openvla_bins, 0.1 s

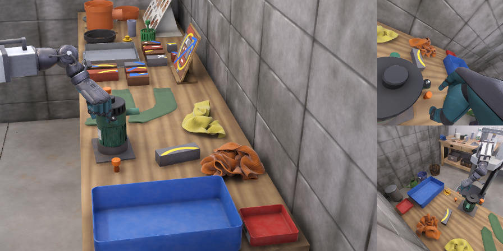R -296 -28 1798, -1 89 46, 88 23 -42, 23, tips 15 18 122, 15 77 123, 6 36 87, -8 31 78, -18 32 70. Base. Camera 990, 1 -89 -46

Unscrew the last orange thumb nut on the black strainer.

124 117 128 128 139 135 62 128 128 128 128 128 128 128 128 128 128 128 128 128 128 128 128 128 128
